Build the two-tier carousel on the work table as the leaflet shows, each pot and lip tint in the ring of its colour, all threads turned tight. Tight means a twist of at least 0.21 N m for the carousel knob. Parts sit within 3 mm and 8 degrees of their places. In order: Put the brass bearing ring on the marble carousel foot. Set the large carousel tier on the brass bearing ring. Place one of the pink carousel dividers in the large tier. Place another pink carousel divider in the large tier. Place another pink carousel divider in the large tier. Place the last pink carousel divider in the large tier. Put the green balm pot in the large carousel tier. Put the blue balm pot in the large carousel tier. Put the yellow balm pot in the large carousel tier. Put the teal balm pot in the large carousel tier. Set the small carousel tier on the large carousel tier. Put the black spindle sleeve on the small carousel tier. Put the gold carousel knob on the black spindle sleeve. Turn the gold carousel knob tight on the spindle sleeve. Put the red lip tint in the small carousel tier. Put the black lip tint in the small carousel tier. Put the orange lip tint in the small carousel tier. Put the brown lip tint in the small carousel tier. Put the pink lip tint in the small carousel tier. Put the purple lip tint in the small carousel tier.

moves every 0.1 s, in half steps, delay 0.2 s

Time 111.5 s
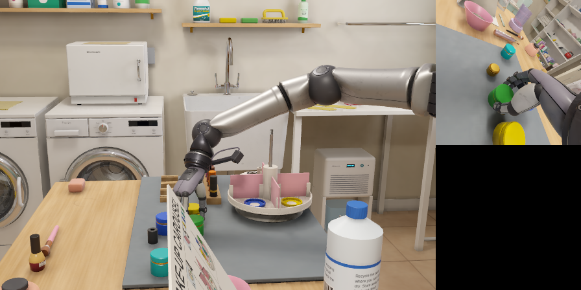C515 R487612500514598489438500421039t513513605i520564605m505565605r492534553e561540524

R504466502r500500498
R511440511r500500498
R523418526500504502500r500500498
R537406548500508500500
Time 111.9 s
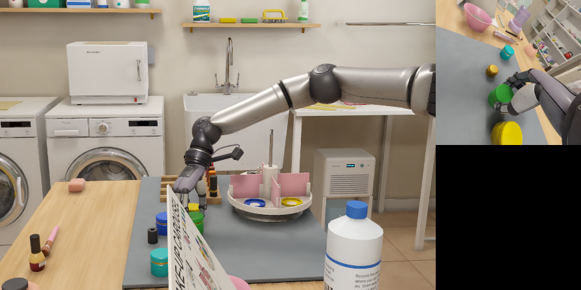C515 R487608501514598489438500422038t513513604i520564605m506564605r492534551e563538525

R551402567500512500500r500500498
R563408584500514500500
R570416593500514500500
R575426601500516500500i500494499r500501499
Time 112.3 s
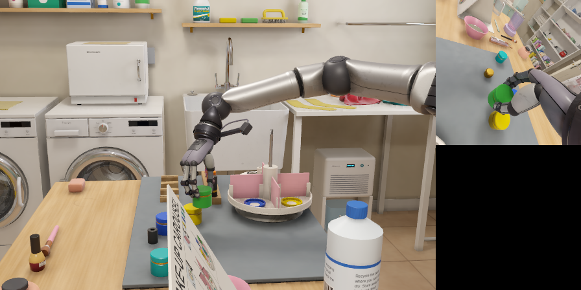C515 R494593510513599489434500425038t513513604i520563605m506564605r492534549e575536535

R579438606500516500500e589542541
R582456610500518500500e584540532
R584474614500518500500e581530526
R580504610500518498500r500501499e572532517
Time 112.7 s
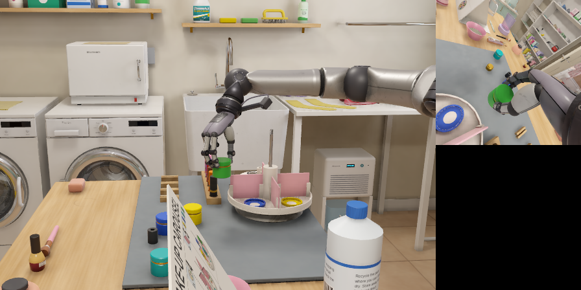C515 R506583527511599487427499431038t513513604i520563605m506564605r492535548e590543542

R573534601500516498500e564528511
R556566579500512500500
R542588554500508500500
R523588532
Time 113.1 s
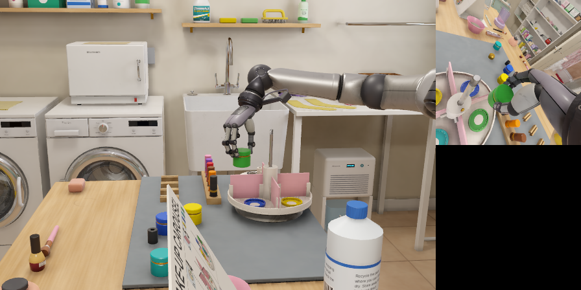C515 R518586543510598486421499438038t513513604i520563605m506564605r492536547e600547545

R512572515
R504546504502502500500
hold
hold
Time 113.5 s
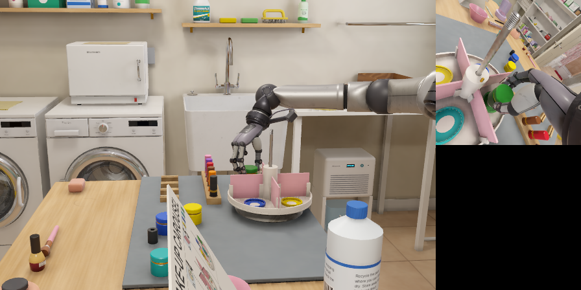C515 R520599547510598485420499440038t513513604i520563605m506564605r492536547e602549545

hold
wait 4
R498498496
hold
hold
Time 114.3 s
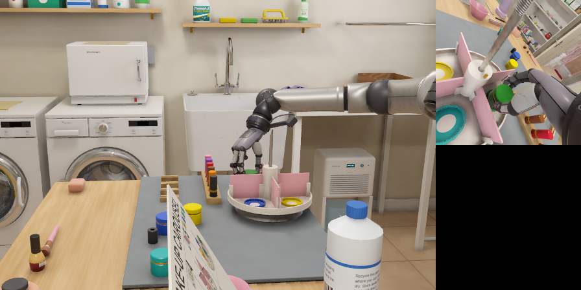C515 R521600547510599486420499440038t513513604i520563605m506564605r492536547e603550545

R500498498
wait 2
R502500498
R502504498500500502500
R502510498
R502512498
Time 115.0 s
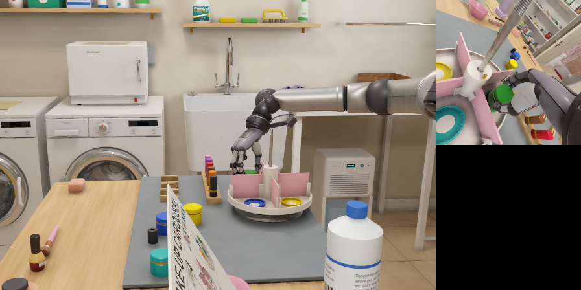C515 R520600547509599486420499440038t513513604i520563605m506564605r492536547e602550545

R502514498500500502500
R502514498t502512498i499494499
R500512498
hold
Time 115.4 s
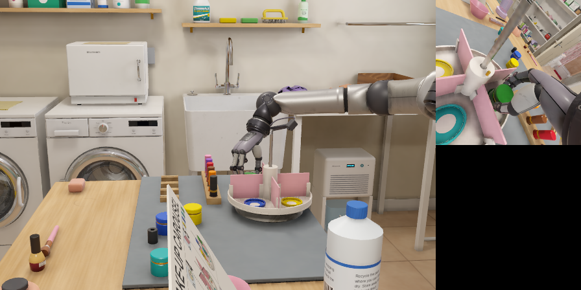C515 R520602547508599486420498440038t513513604i520563605m506564605r492536547e603550545

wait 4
R502500498
hold
hold
Rt500507499i499496499m500496499
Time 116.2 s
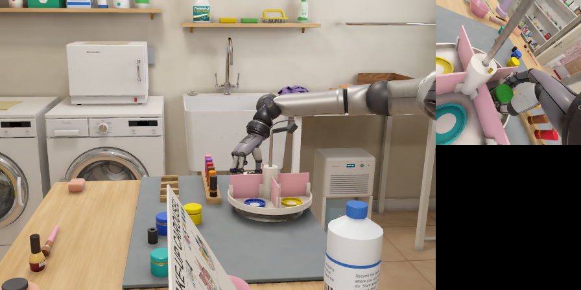C515 R520603547508599486420498440038t514513604i520563605m506564605r492536547e603550545

R500498498t500501500i500499500m500499500
R500496498t500499500i500501500m500501500
R500492498t500498500i500503500m500503500
R500478498t500497500i500504500m500504500
R500462496t500494500i500507500m500507500r500500501
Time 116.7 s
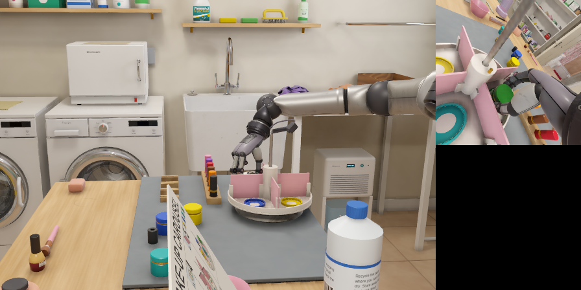C515 R520603547508599486420498440042t514511604i520565605m506566606r492536547e603550545

R499442494t499495500r500499504
R493428491502504502500t499498500m500503500
R477434474506512503500t499497500i500504500m500504500r500499505
R457450456511522507500r500499504
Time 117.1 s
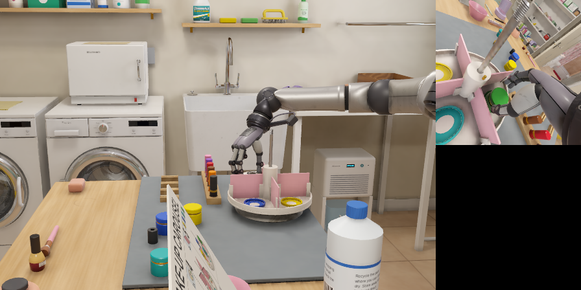C515 R520596547508599486420498440053t513506604i520571605m506572606r492535550e604549545

R435468436515530508500r500499504
R422482424519536510500
R415492414521540510500
R412500411523540512500
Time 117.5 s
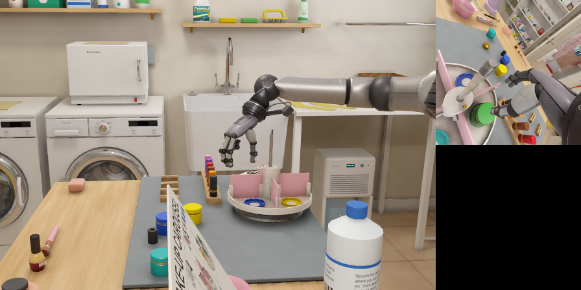C515 R510589538502600494411500455058t513504604i520574605m506575606r492534555e603547545

R410504409523542510500
R410508409523542510500
R408512409525542507500
R408518409525542505500
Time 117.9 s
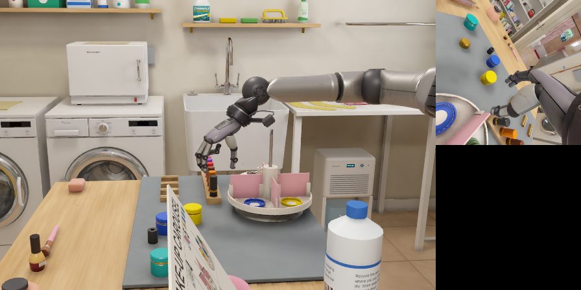C515 R497590527499600506404500474058t513504604i520574605m506575606r492534555e593542544

R408522411526542503500
R408526413526542503500
R413534419524540501500
R422540428522536502500
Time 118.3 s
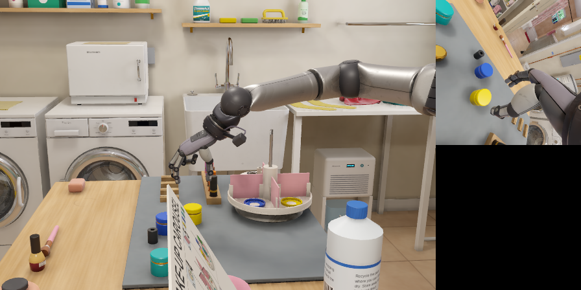C515 R482594513500598520400501496058t513504604i520574605m506575606r492534555e574537535

R444544446516526500500
R466542467510516501500
R486530485
hold
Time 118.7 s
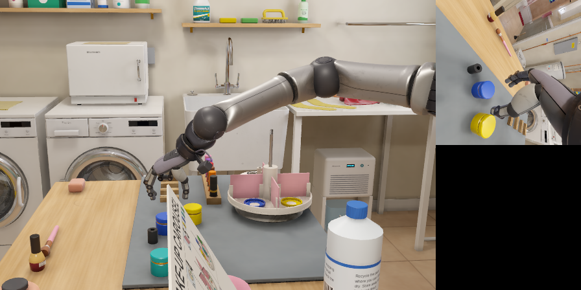C515 R472600504504595529401500512058t513504604i520574605m506575606r492534555e559535520

hold
R502500498
hold
hold
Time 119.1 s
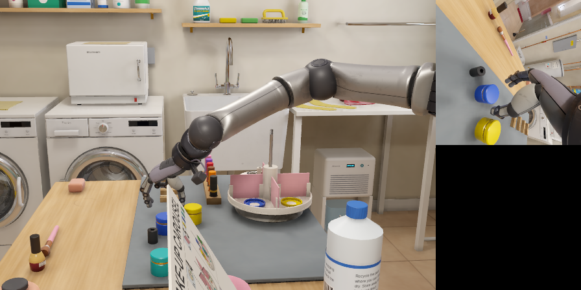C515 R471603503504595530401500514058t513504604i520574605m506575606r492534555e557536519

hold
hold
R504496500
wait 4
R502512500
R500526500t500501500
R500538500502502500500t500505500i500497500m500498499
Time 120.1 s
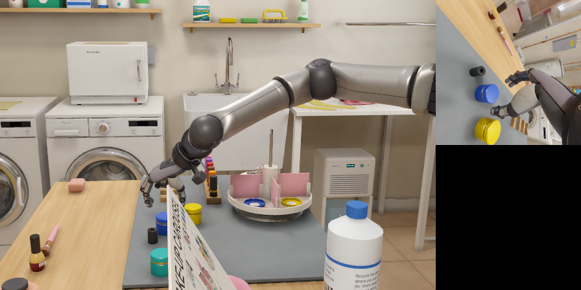C515 R471602503504595530401500514058t513504604i520574605m506575606r492534555e557536519

R500542500t500504500m500497500
R502538498t500504500i500495500m500495500
R502530498500500500500t500503500i500498500m500498500
R502518500t500508500i499496500m500496500r500500498
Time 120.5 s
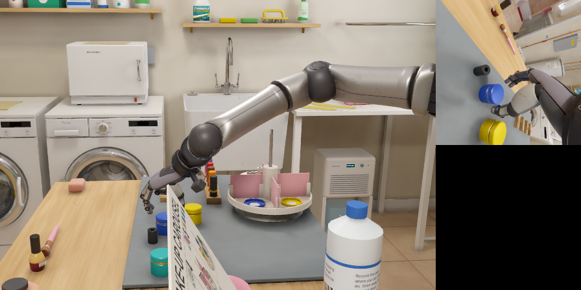C515 R471608504505595531401500514052t513508605i520572605m506573605r492534555e556538517

Rt500502500i500499500m500499500r500501500
Rt500499500m500499500r500500501
Rt500502500i500496500m500496500r500500501
R502498498t500504500i500495500m500495500
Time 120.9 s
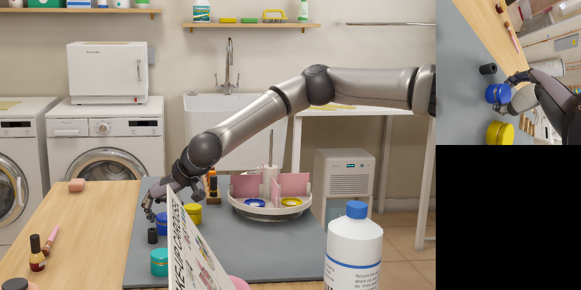C515 R471612504505595531401500514045t513512605i520569605m506569605r492534555e555539516

Ri500495500m500495500
Rt500499500i500499500m500498500
Rt500504500i500498500
Rt501509499i499497500m500497499r500500498
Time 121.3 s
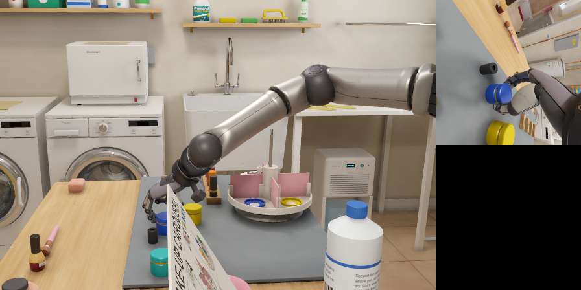C515 R471612504505595531401500514041t513512605i520565605m506566605r492534555e555539516

R502496498t501513498i499495499m500495498
R502484500r500500497
R504468500t501512498i500493499m500493499
R512444503r500500498
R527424507500502500500r500500498
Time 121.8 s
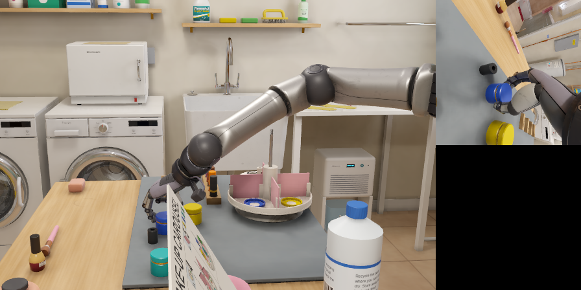C515 R471610504505595531401500514038t513515604i520565605m506565605r492534552e556538517

R552416519500508500500r500500498
R580420530500512500500
R605438541500516500500r500500498
R619456546500518500500
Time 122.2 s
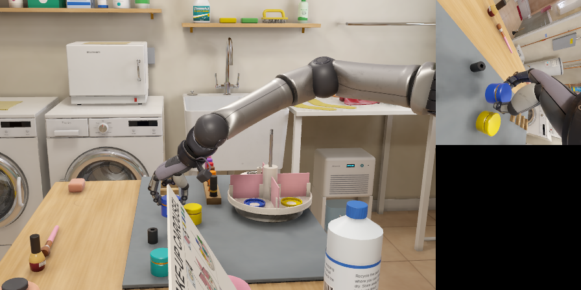C515 R479597507505595530402500518038t513514605i520565605m506565605r492534550e562534524

R628476549500518500500
R630490549500518500500t500512498r500501498
R630502551502520500500
R630512549502520500500
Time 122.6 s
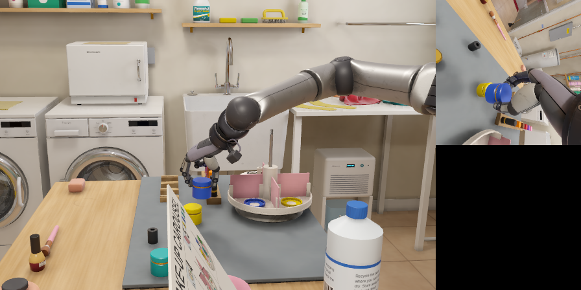C515 R496593514507595530403499526038t513514605i520565605m506565605r492534549e578537537

R621518546500518500500e611538539
R607522541500516500500r500501499e599530528
R582526532500512500500e576514518
R554530520502508498500e545506509
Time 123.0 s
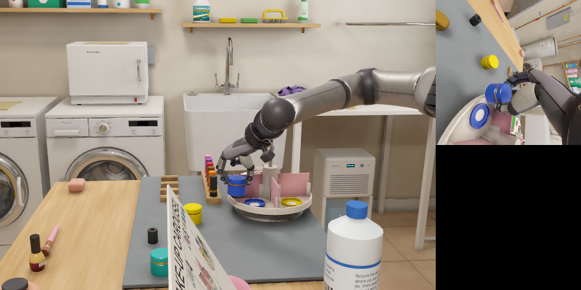C515 R516596522510595529407499536038t513514605i520564605m506565605r492535547e595544544

R529522509e525502505
hold
R504504500
R502500498500502500500
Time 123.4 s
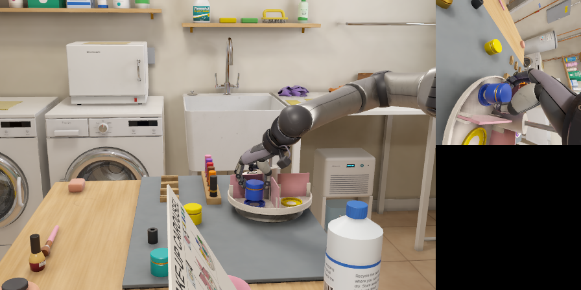C515 R523599524511595529408499539038t513514605i520564605m506565605r492536546e601545545

hold
hold
hold
hold
